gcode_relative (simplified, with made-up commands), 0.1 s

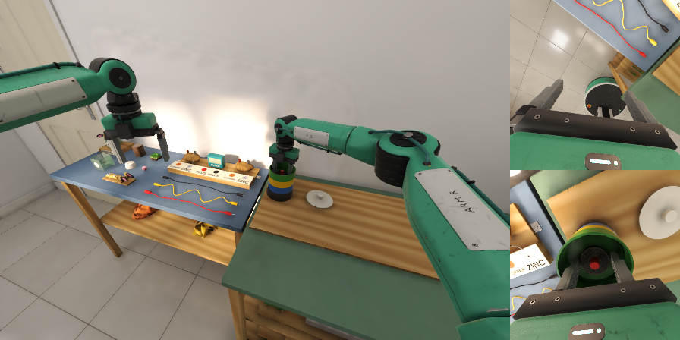R 786 -183 125, 1 0 -100, -58 -82 -1, 55. L 632 262 315, 0 0 -100, 0 -100 0, 110. Base. Camera 145 -7 587, 82 -8 -56, -9 -100 0

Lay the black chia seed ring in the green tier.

T1 G91 G1 X0.0 Y0.0 Z0.0 A0.0 B0.0 C0.0 S64.5
